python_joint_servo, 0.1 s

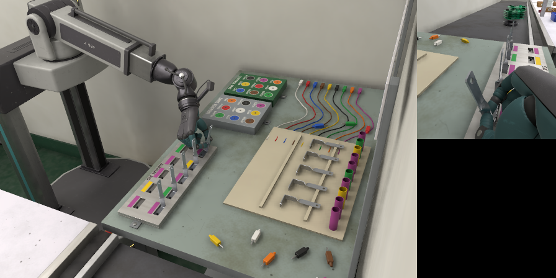R joints 2 74 66 -53 -50 128, 702 -142 821, 60 -4 -80, -3 -100 3, 0, tips 18 41 103, 20 52 101, 7 32 70, -8 29 65, -17 31 56. Torso joints 619. Base. Camera 1173 -955 1517, -41 71 -57, 89 45 -7
arm.servo_j([0.043, 1.292, 0.066, -0.927, -0.875, 2.234])
arm.gripper.move(0.000)
arm.move_thumb(0.018, 0.041, 0.103)
arm.move_index(0.020, 0.052, 0.101)
arm.move_middle(0.007, 0.032, 0.070)
arm.move_ring(-0.008, 0.029, 0.065)
arm.move_little(-0.017, 0.031, 0.056)
torso.move(0.619)
base.move(0.000, 0.000, 0.000)

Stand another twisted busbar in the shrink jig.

arm.servo_j([0.043, 1.291, 0.066, -0.927, -0.875, 2.235])
arm.move_thumb(0.020, 0.050, 0.097)
arm.move_index(0.022, 0.045, 0.096)
arm.move_ring(-0.008, 0.029, 0.063)
arm.move_little(-0.016, 0.031, 0.057)
